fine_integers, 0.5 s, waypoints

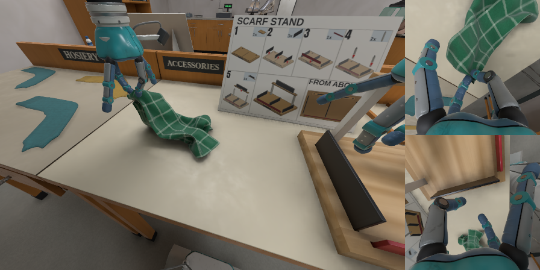R 346 -173 147, 0 -1 -100, -51 86 -1, 36, tips 0 -24 123, 94 0 110, 0 24 123, -96 0 109. L 411 265 131, -1 0 -100, -4 -100 0, 0, tips 0 4 123, 75 0 122, 0 -9 123, -84 0 118. Base. Head 16 43. Camera 156 23 279, 70 20 -68, 28 -96 0
34559,-17321,14708,-8277,30283,-91,3550,0,-2448,12294,9427,0,11030,0,2442,12301,-9580,0,10863,41094,26487,13137,-31375,679,236,0,0,425,12301,7525,0,12154,0,-854,12261,-8446,0,11791,0,0,0,2792,7488

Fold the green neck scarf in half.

34610,-16911,14731,-8485,30211,-90,3544,0,-2429,12285,9707,0,10750,0,2439,12319,-9600,0,10844,40927,34991,4887,-31367,673,213,0,0,-2692,9427,7494,0,12167,0,3216,8072,-8431,0,11812,2,1,-4,2765,7475
